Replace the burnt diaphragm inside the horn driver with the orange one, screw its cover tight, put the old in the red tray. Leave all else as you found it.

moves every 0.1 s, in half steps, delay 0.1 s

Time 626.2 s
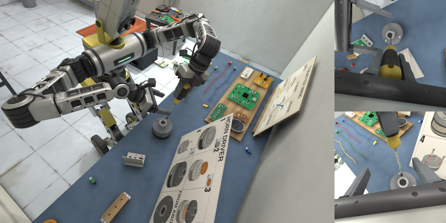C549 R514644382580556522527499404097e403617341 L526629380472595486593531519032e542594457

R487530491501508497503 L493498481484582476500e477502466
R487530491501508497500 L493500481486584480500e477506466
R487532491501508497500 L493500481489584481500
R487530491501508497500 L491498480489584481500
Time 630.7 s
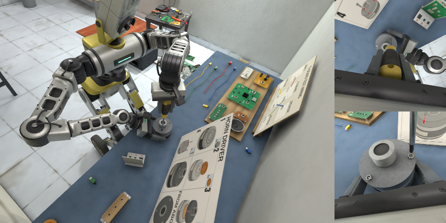C549 R515682376586550509510501400092e405640339 L512636366500600500401500484032e524602435

L501508502
L500508500
L500510500500494500500
L500506500500454500500e499492503
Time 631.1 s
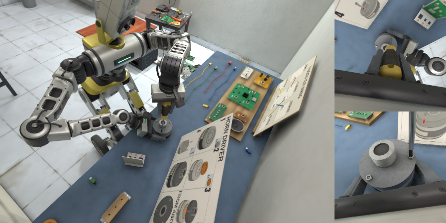C549 R515682376586550509510501400092e405640339 L512637367500600500401500483032e525603435

L500506500503412501500
L498506501503390501500
L498506501500386500500
L498504501500386500500
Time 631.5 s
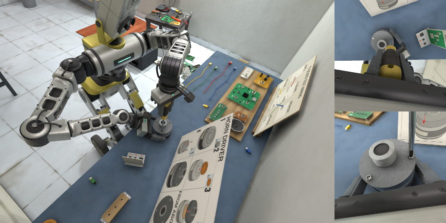C549 R515682376586550509510501400092e405640339 L512637367500600500439500421032e525601436

L497504499501386502500
L497504499501386502500
L497504499501386502500
L496504497501386502500
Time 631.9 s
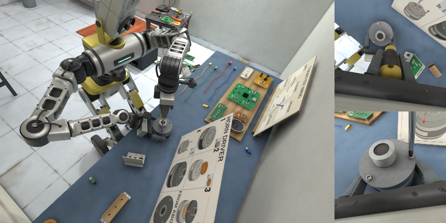C549 R515682376586550509510501400092e405640339 L512637367500600500518500402032e524599436

L496504497500386500500e491486500
L498504496500386500500
L498504496500386500500
L500504496501386502500
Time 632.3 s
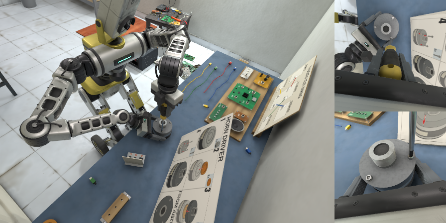C549 R515682376586550509510501400092e405640339 L512637366500600500586500449032e522597436

L500504496500386500500
L498504496500386500500
L501504497500386500500e488486503
L501504497500386500500
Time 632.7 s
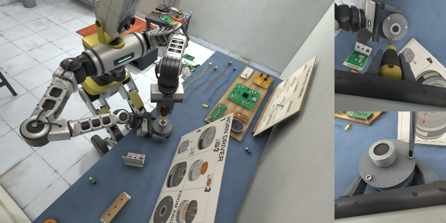C549 R515682376586550509510501400092e405640339 L512637366500600500595500530032e520595436

L501504497500386500500
L501504497500386500500
L502504499500386500500
L502504499500386500500
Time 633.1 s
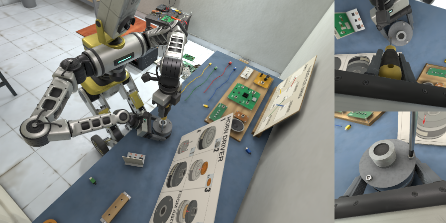C549 R515682376586550509510501400092e405640339 L512637366500600500541500591032e518593437

L502504499502386499500
L502504499502386499500
L500504500502386499500
L501504502500386500500
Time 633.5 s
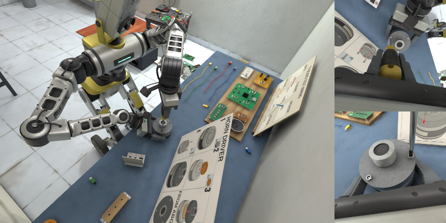C549 R515682376586550509510501400092e405640339 L513637366500600500468500595032e517592437

L501504502500394500500
L500504500500432500500
L499504498502474499500
hold
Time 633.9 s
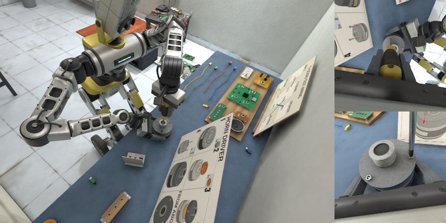C549 R515682376586550509510501400092e405640339 L513637366500600500419500559032e515590438

hold
R502502499500500500506 L500498500500486500500
L500494500500480500500
L500494500500528500500
